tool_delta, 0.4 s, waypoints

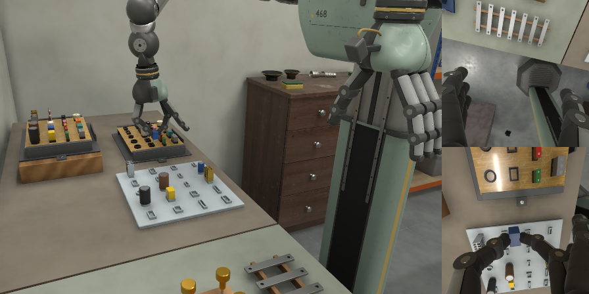R -172 331 949, 8 100 3, 90 -8 42, 9, tips 0 -15 144, 23 84 143, 0 11 146, -23 84 143. L 228 160 492, 1 100 0, -55 1 84, 126, tips 0 76 145, 23 -74 147, 0 -74 147, -23 -74 147. Base. Camera 433, 1 37 93, 100 -3 0

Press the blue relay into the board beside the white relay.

R597506511499502501491t500531481i500501500m500454464r500505496 L500499500499500500500 B500500500
